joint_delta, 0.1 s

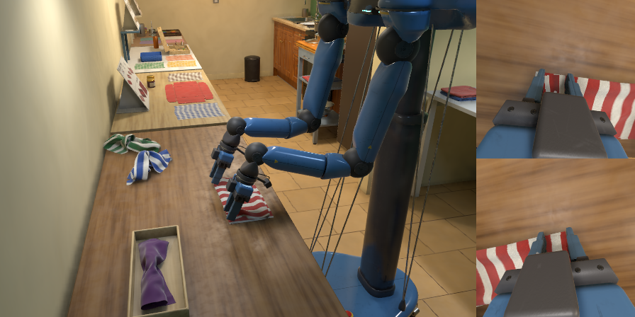R joints -12 7 95 -5 -78 12, 564 -129 822, 41 0 -91, 0 -100 0, 42. L joints -13 5 97 -5 -79 13, 550 127 821, 41 0 -91, 0 -100 0, 42. Torso joints 688. Base. Camera 734 1233 1540, -17 -89 -42, -98 20 -2

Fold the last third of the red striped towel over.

R500500503500497500500 L500500503500497500500 B500500500
